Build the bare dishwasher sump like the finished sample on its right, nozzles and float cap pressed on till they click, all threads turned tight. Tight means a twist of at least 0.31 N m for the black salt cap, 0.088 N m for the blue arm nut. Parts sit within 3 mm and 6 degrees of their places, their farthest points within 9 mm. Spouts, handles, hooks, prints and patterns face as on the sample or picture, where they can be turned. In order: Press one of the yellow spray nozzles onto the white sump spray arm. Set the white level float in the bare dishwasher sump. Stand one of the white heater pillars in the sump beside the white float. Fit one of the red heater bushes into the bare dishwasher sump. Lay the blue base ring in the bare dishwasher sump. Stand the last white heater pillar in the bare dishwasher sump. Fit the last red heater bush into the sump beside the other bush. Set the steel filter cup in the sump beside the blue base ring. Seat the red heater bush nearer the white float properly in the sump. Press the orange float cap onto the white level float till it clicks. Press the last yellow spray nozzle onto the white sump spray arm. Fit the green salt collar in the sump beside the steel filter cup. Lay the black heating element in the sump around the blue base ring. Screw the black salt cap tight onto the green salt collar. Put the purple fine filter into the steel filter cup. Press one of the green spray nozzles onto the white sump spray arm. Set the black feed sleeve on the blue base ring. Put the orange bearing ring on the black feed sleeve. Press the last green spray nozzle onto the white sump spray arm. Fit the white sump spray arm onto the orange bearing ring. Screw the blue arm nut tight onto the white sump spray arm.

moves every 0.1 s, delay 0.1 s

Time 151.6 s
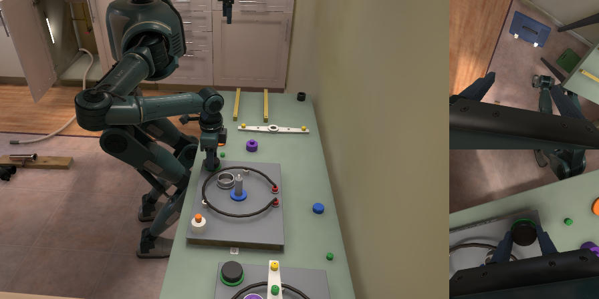C536 R489666471501600500523500597045e420603441 L501619685500600500515500401110e428566700

R500500499500556500500
R500500500499485500500e502500500
L500499500
hold
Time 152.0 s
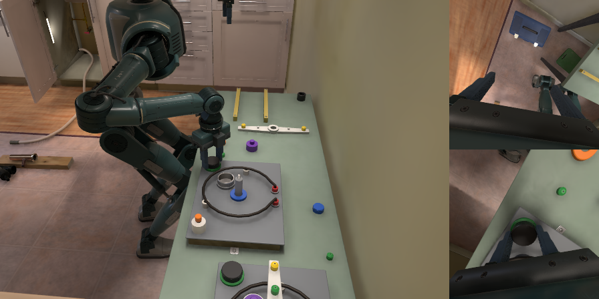C536 R489666471501600500567499574046e420604442 L501620685500600500515500401110e428565700

hold
hold
R500500500500505500500
R500500500500514500500
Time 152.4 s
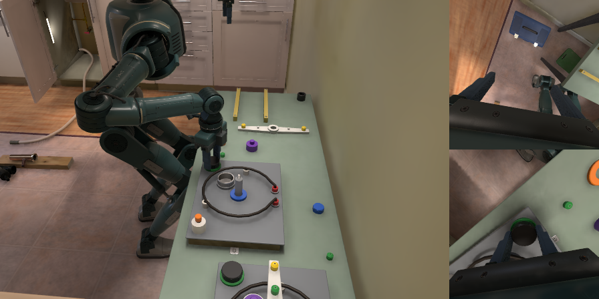C536 R489666471502600500549499587045e420604442 L501619685500600500515500401110e428565700

R500500500500519500500
R500500500500517500500
R500500500500512500500
hold
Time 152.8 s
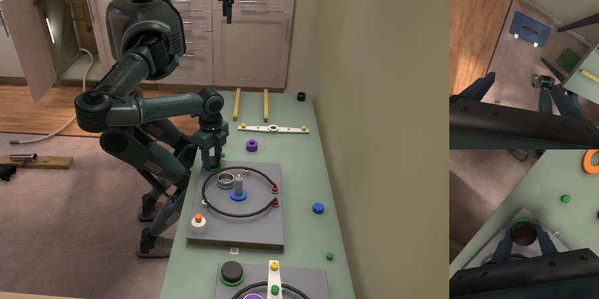C536 R489666471502600500563499578045e420604442 L501619685500600500515500401110e428565700

hold
R500500500500503500511
hold
hold
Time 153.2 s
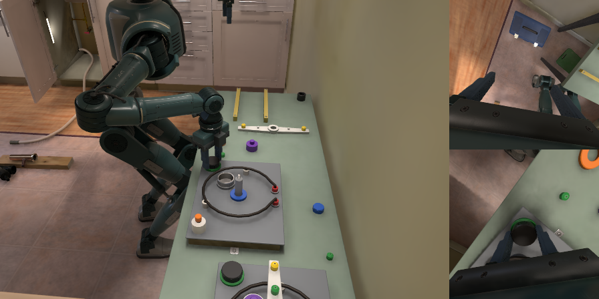C536 R489666471501600500566499575048e420603442 L501619685500600500515500401110e428565700

hold
hold
hold
R500492500
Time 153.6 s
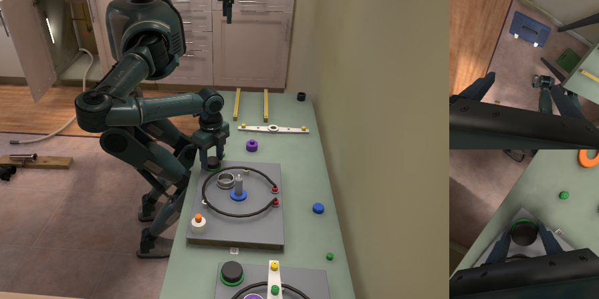C536 R489666471501600500568499574056e420604442 L501619685500600500515500401110e428565700

R501484501500501500500
R507481508500503500500
R515482516501506500475e524501494
R525488525501507500500e544498492
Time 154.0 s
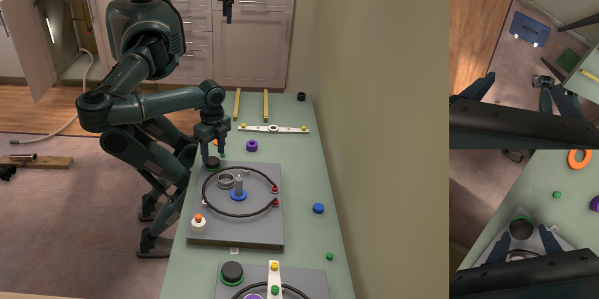C536 R491660473501600500570499572056e421603441 L501619685500600500515500401110e428565700

R531495532500507500500
R534503536500507500500
R534507537500507500500
R534510537500508500500
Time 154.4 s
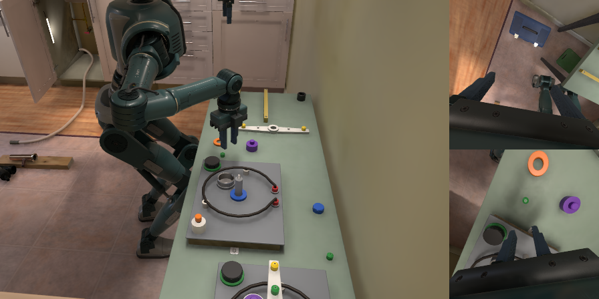C536 R504659486501600500577499564031e442600438 L501619685500600500515500401110e428565700

R534511536500508500500
R532513534501507500500
R529512531501507500500e549489519
R522508523500507499500
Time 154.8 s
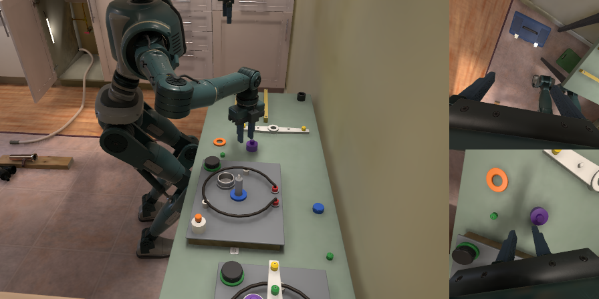C536 R517664500500600501583499555031e469595442 L501619685500600500515500401110e428565700

R515504515500507499500
R507502507
hold
hold
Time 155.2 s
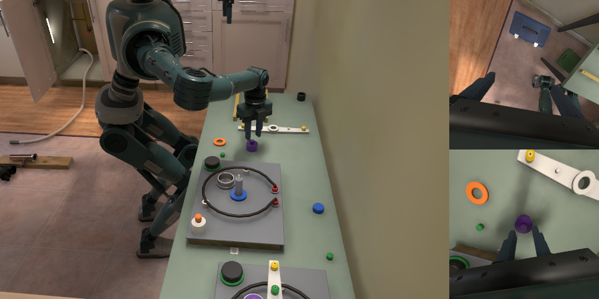C536 R523665506501600500587499549031e480592447 L501619685500600500515500401110e428565700

R499500500
R499501500
R498506500500501500500
R498511501
R498513501
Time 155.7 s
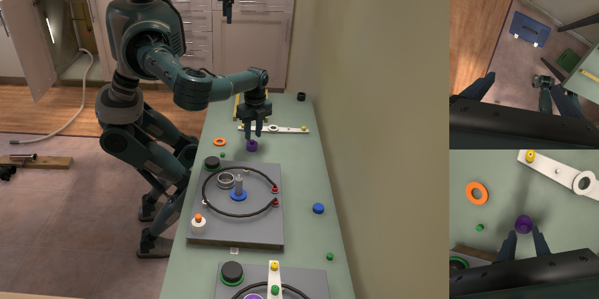C536 R523666506501600501587499548031e480592447 L501619685500600500515500401110e428565700

R500511500
R500508500
R500505500
hold
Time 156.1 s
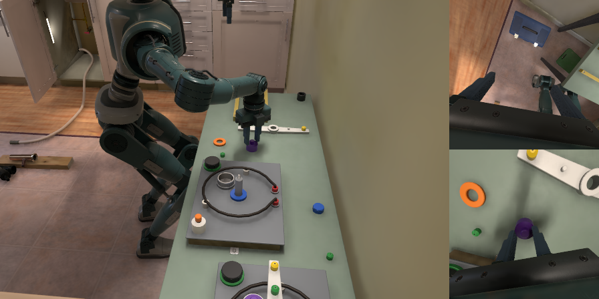C536 R522671506501600501588499548031e481594447 L501619685500600500515500401110e428565700

R500501500
R500500500500500500478
hold
hold
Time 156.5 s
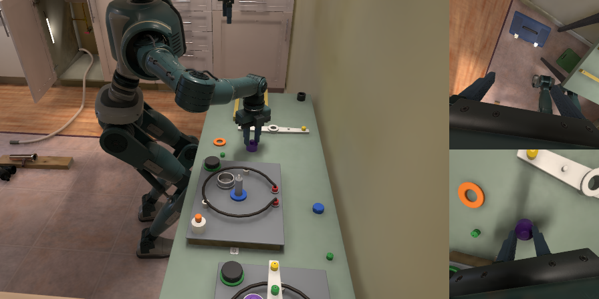C536 R522672506501600501588499548026e481594448 L501619685500600500515500401110e428565700

hold
hold
hold
R500500500500500500493
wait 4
R499493496500501500500
R497484491500502500500
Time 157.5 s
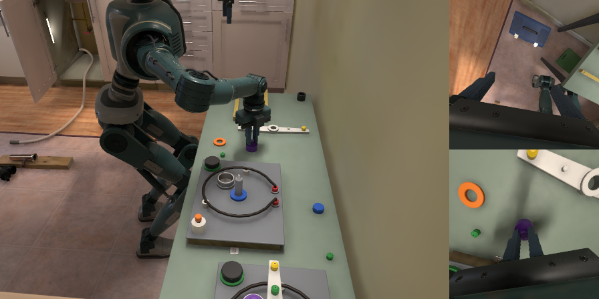C536 R522671506501600501588499548016e481594448 L501619685500600500515500401110e428565700

R492473480500503500500
R487467469500503500500
R484469458500503500500
R482474453
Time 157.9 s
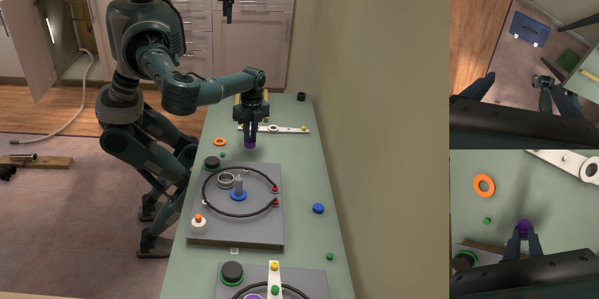C536 R519662498501600501589498545016e470594442 L501619685500600500515500401110e428565700

R480480450500502501500
R479484448500503501500
R479488447499503500500e451517499
R479492447499503500500e454517502
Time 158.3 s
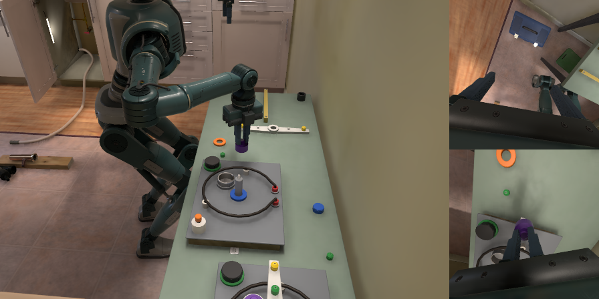C536 R511653478501600501591498542016e447599438 L501619685500600500515500401110e428565700

R479496447e460516505
R480499450500503501500e467513506
R485502462500503500500e476507505
R491504475499503500500e486503503
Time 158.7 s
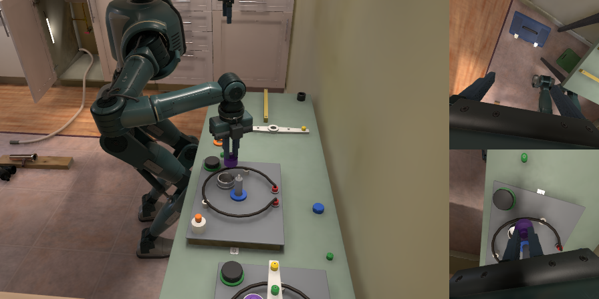C536 R502651456501600501592499538016e430606440 L501619685500600500515500401110e428565700

R496503488
R499501496
hold
hold
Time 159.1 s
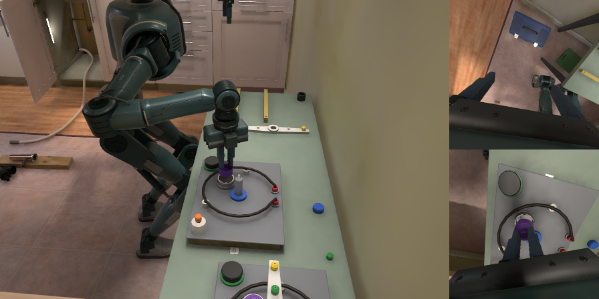C536 R500652450501600500593499536016e426607440 L501619685500600500515500401110e428565700

R500506501
R500511501
R500512500
R500511500
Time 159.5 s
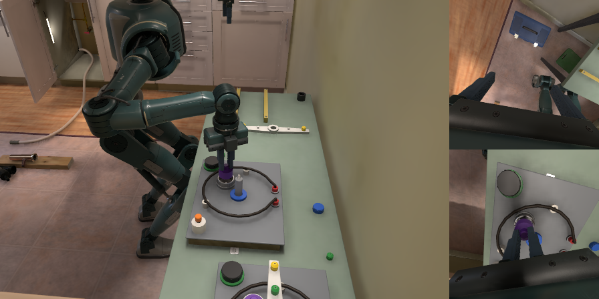C536 R500654450501600500593499536016e425606440 L501619685500600500515500401110e428565700

R500514500
R500517500
R500514500
R500507500
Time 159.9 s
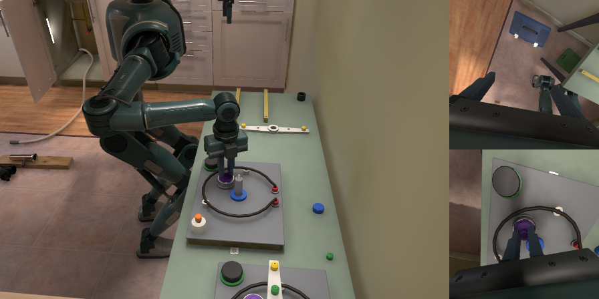C536 R500661450501600500593499536016e425606440 L501619685500600500515500401110e428565700

R500503500
hold
hold
R500500500500500500510
hold
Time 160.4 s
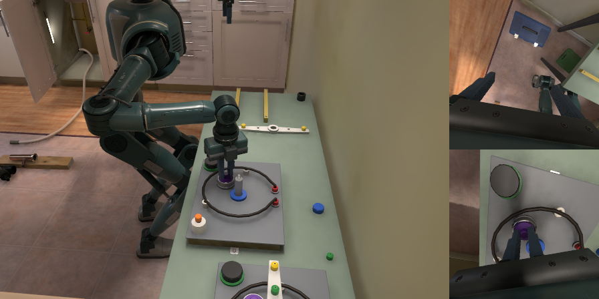C536 R500662450501600500593499536016e425606440 L501619685500600500515500401110e428565700

hold
hold
hold
hold
R500493500e501505501
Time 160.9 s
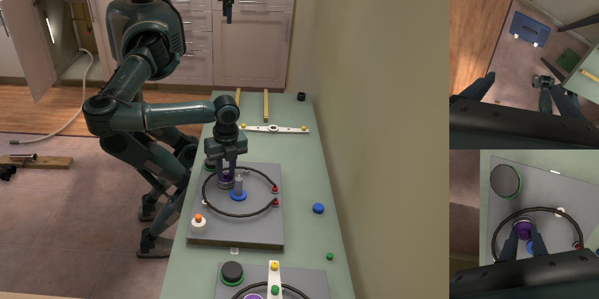C536 R500662450501600500593499536026e425606440 L501619685500600500515500401110e428565700

R498485500e498504501
R490480501e491503503
R480481503500500500504e481505506
R468487505
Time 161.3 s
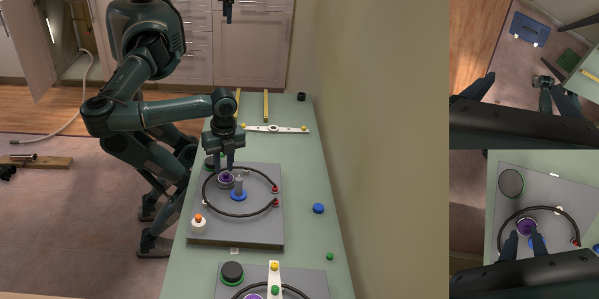C536 R497656450501600500593499536026e424607441 L501619685500600500515500401110e428565700

R460496506501501500500e460501515
R457506506e456494518
R462511505e461494519
R473510503e472499516
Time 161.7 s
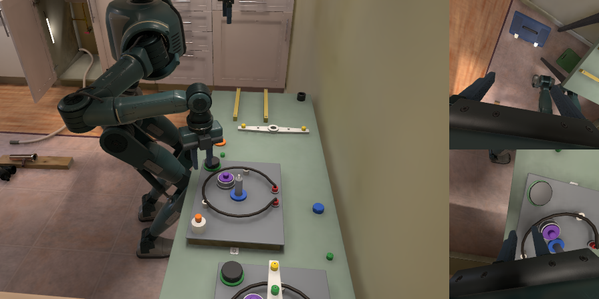C536 R481655453501600501594498535030e408607447 L501619685500600500515500401110e428565700

R483508502
R492504502
hold
R500500500
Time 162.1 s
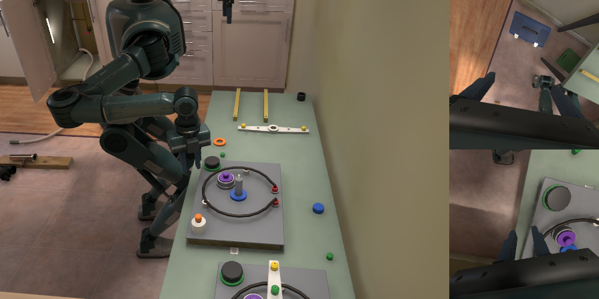C536 R475658454502600501594498535030e399607452 L501619685500600500515500401110e428565700

hold
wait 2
B499502504
B497506516
B493513533
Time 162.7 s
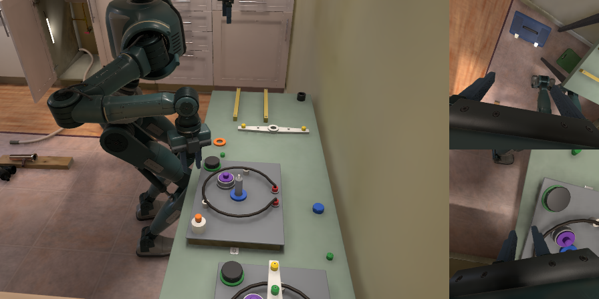C536 R475658454501600501593499536030e400607452 L500619686500600500516500401110e428565700

B490519550
B487524562
B486527569
B485527570
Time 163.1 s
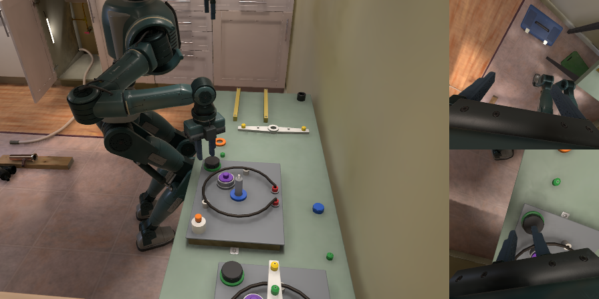C536 R486658471501600501587499549030e410607457 L476619704500600500530500405110e406565706

B486525566
B488522556
B491517542
B495510525
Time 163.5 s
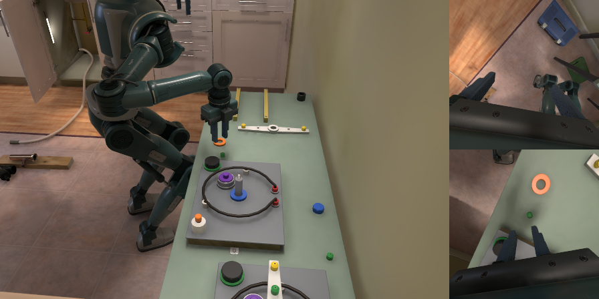C536 R495658493501600501577499564030e424607466 L444619720500600500547499412110e373565710

hold
hold
hold
R500500500
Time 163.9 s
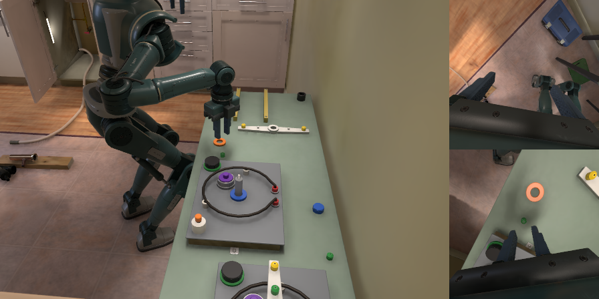C536 R497658497501600501575499566030e427607468 L439619722500600500549500413110e365565710

hold
hold
R500506499
R500513498
R500523497
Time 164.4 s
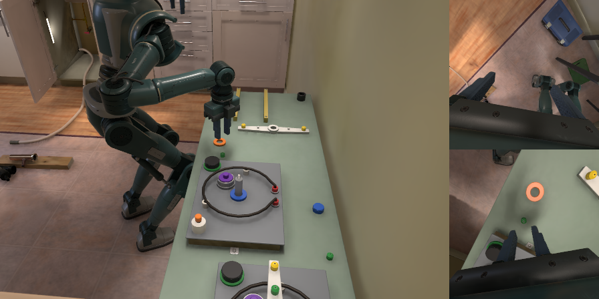C536 R497659497501600501575498566030e427607468 L439619722500600500549500413110e365565710

R501529497499501500500e500503500
R501526497e502502500
R501518498e502498499
R500509499e501496499
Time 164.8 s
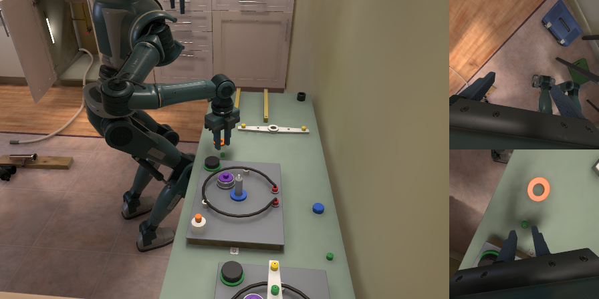C536 R497669495501600501575499566030e427608468 L439619722500600500549500413110e365565710

Re499497499
hold
hold
R500505502
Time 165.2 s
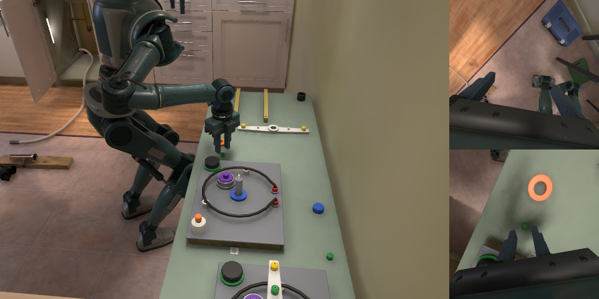C536 R497671495501600501575499566030e427607468 L439619722500600500549500413110e365565710

R500511503e505494498
R500514502e504491497
R500513501e506493498
R500510500500500499500e502496499
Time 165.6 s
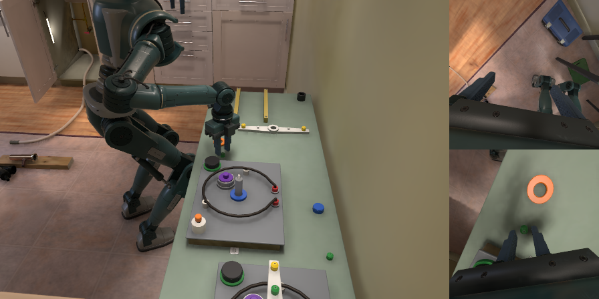C536 R497675496501600501575499566030e429605467 L439619722500600500549500413110e365565710

R500506500
hold
R500501500
R500500500500500500470
R500500500
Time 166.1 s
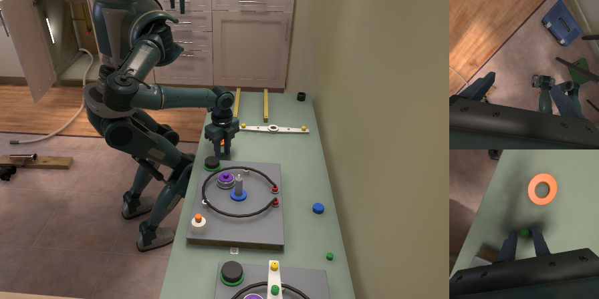C536 R497678496502600501575498566030e430604467 L439619722500600500549500413110e365565710

hold
hold
hold
hold
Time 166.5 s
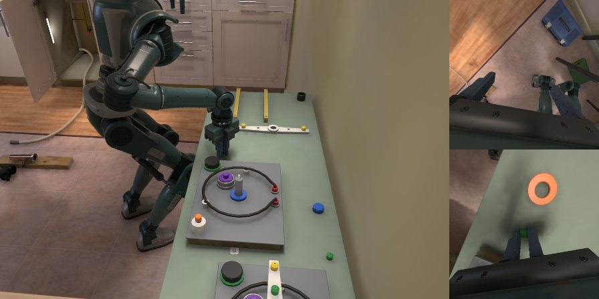C536 R497678496502600501575498566015e430604467 L439619722500600500549500413110e365565710

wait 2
R501492501
R504484503
R515476509500501500500
R528473517e533502496
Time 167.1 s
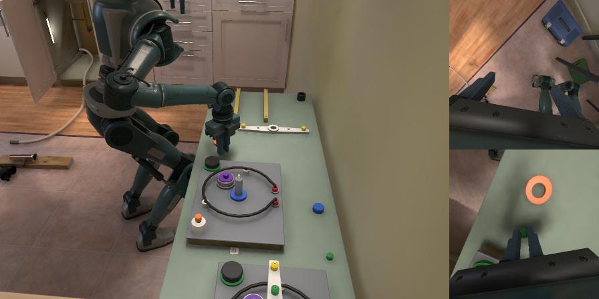C536 R498673497502600500576498566015e430603467 L439619722500600500549500413110e365565710

R540478524500502500500e549503496
R546485528e561501500
R549492530500501500500e565496504
R550497531500501500500e564493509
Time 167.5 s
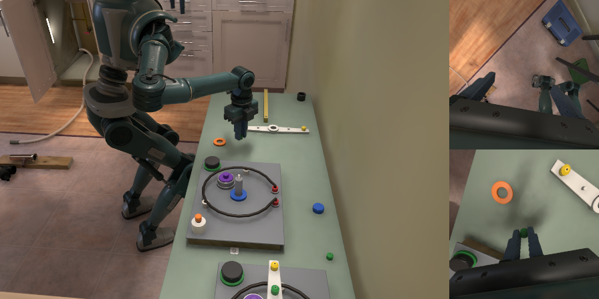C536 R515665507501600500577499564015e448603466 L439619722500600500549500413110e365565710

R550501531500502500500
R549503531
R549505530500501499500
R549506530500501499500
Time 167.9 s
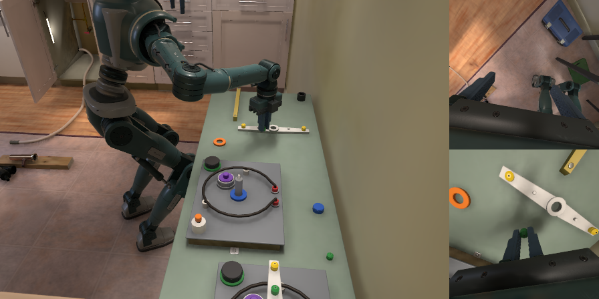C536 R536666519500600500578500562015e475599471 L439619722500600500549500413110e365565710

R548507530
R545507528500501499500
R535504522501502499500
R523502514
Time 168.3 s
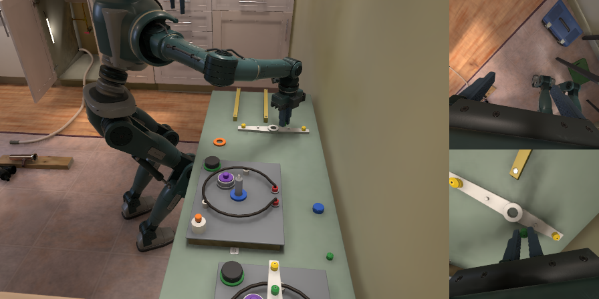C536 R555668531501600500579499561015e496595485 L439619722500600500549500413110e365565710

R511500507e509496510
R503500502
hold
hold
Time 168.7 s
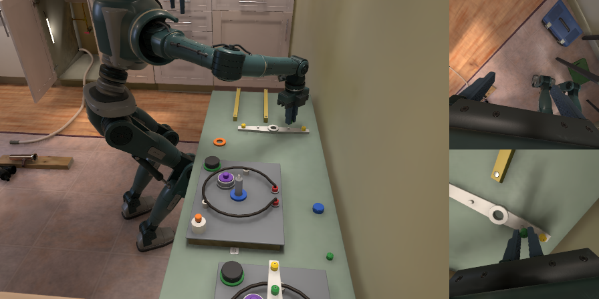C536 R559668534501600501580498560015e502593490 L439619722500600500549500413110e365565710

hold
hold
hold
R500500499
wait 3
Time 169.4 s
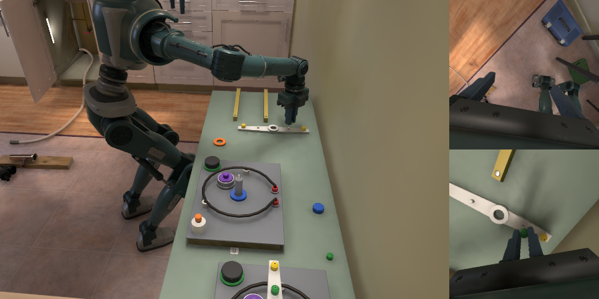C536 R559668533501600501580498560015e501593489 L439619722500600500549500413110e365565710

R498506500
R497512499
R498513499
R500510500
R500511500
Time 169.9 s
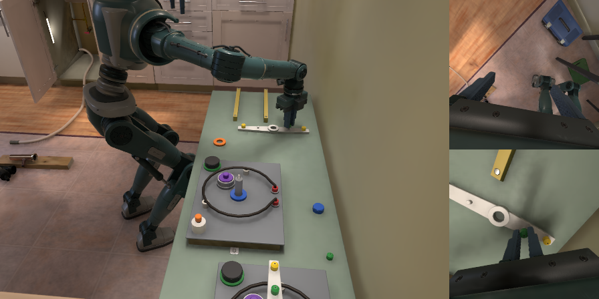C536 R558672533501600501580498560015e501594489 L439619722500600500549500413110e365565710

R499514500
R498516499
R498519499
hold
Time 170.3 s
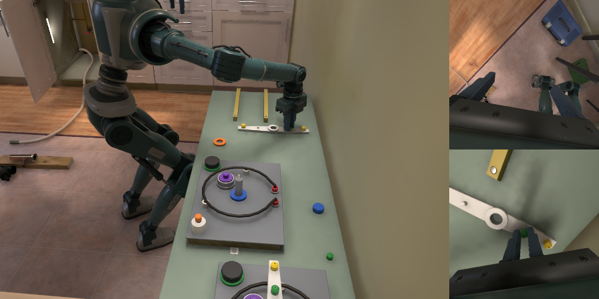C536 R559675533502600501580497560015e502595490 L439619722500600500549500413110e365565710

R498516499
hold
hold
R499507499
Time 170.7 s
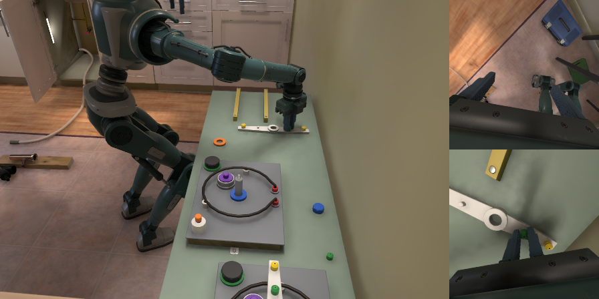C536 R559675533502600501580497560016e502595490 L438620722500600500549500413110e365565710

R499501499499500501510
R500500499
hold
R500499500
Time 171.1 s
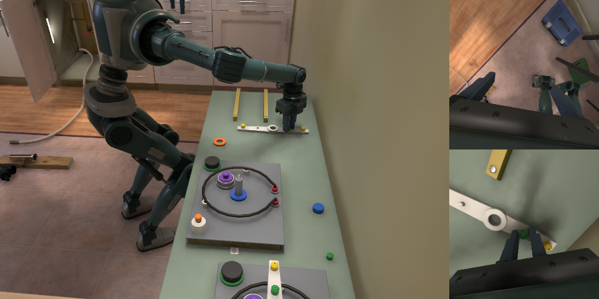C536 R559675533502600500580499560026e502595490 L439619722500600500549500413110e365565710

hold
hold
R500492500
R501484502
R504479511
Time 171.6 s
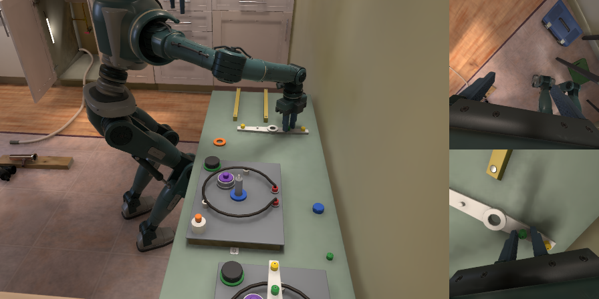C536 R558674533502600500580499560025e502595490 L439619722500600500549500413110e365565710

R508479523500500500525
R514483537e520490526
R517489547
R520494553
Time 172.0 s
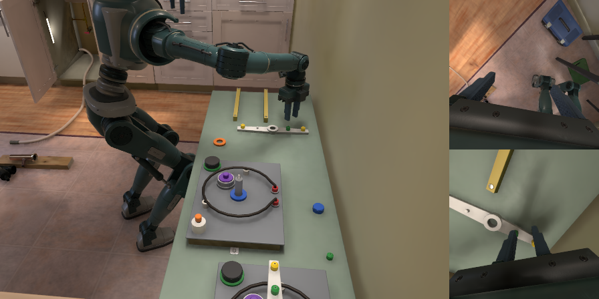C536 R562666542501600500580499560035e506592495 L439619722500600500549500413110e365565710

R519498554
R519501553
R519503553
R518505553
